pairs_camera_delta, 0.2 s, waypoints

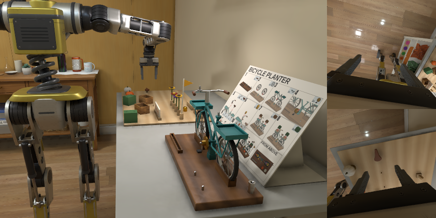R -89 -194 1582, -1 95 30, 98 -5 20, 73. L -736 -410 1346, -1 95 30, 99 -4 16, 110. Base. Camera 404, 1 -95 -30

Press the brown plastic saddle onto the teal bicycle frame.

R: position x=-15 y=+1 z=+19 rotation rx=+0.5 ry=-2.6 rz=-0.8 | L: position x=+0 y=+0 z=+0 | base forward=+0 left=+0 turn_left=+0.0
